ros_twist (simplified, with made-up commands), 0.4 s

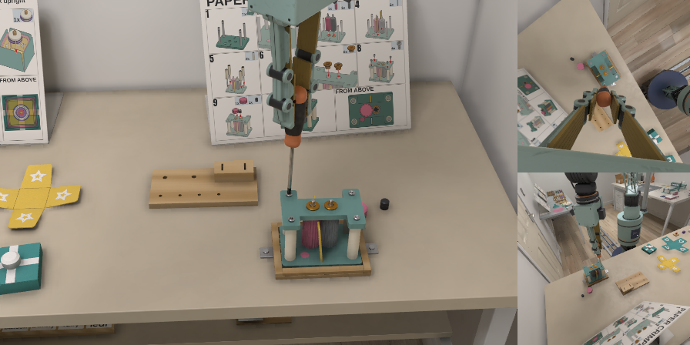R 558 -600 279, -1 1 -100, -76 65 1, 31. Base. Camera -322 -510 869, 77 -3 -63, -5 -100 0

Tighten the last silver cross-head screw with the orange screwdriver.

twist: {linear: {x: -0.004, y: -0.004, z: 0.000}, angular: {x: 0.00, y: 0.00, z: -1.58}}
gripper: {position: 0.019}
cmd_vel: {linear: {x: 0.000, y: 0.000}, angular: {z: 0.000}}
